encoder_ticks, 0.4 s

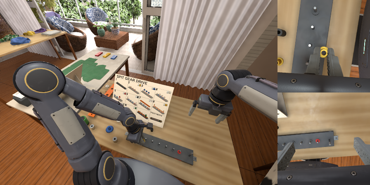R joints -14 13 5 97 -21 78 25, 412 -169 1048, 0 0 -100, 0 -100 0, 110. L joints 19 19 36 141 -24 24 -49, 275 87 867, 2 -37 -93, -100 -7 0, 12. Torso joints 470. Base. Camera 48 29 1486, 66 25 -71, 35 -94 0
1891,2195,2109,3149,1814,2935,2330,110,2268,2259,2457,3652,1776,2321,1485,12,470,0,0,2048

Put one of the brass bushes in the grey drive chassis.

1891,2194,2109,3150,1814,2936,2329,110,2067,2379,2336,3578,1665,2273,1663,0,470,0,0,2048
